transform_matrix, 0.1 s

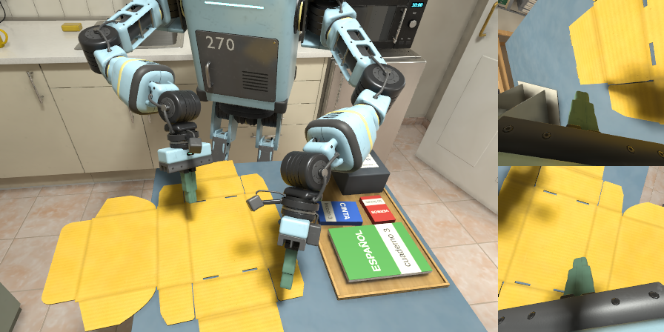R 571 34 94, 40 21 -89, 78 -58 22, 0. L 714 284 87, 66 2 -75, -75 6 -66, 0. Base. Camera 1023 279 612, -74 -18 -64, -26 97 3
right matrix: 0.473 0.783 0.405 0.571 0.785 -0.583 0.211 0.034 0.401 0.218 -0.890 0.094; gripper: 0.000
left matrix: -0.027 -0.753 0.658 0.714 -0.998 0.056 0.023 0.284 -0.054 -0.656 -0.753 0.087; gripper: 0.000
base: 0.000 0.000 0.000

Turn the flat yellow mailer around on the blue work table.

right matrix: 0.474 0.781 0.406 0.571 0.783 -0.585 0.212 0.035 0.404 0.217 -0.889 0.089
left matrix: -0.023 -0.753 0.657 0.714 -0.998 0.053 0.025 0.286 -0.054 -0.656 -0.753 0.082
